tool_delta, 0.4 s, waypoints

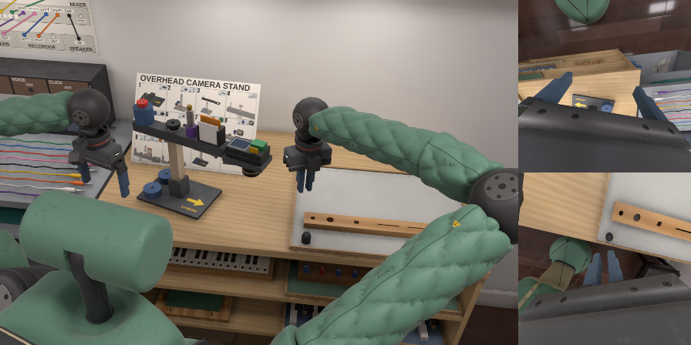R 130 771 992, -1 100 0, 94 0 33, 13. L -361 729 935, 0 100 0, -89 0 45, 110. Base. Camera 966, 1 59 81, 100 -2 0

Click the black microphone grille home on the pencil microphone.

R485513616499500519500 L500500500500500500500 B500500500
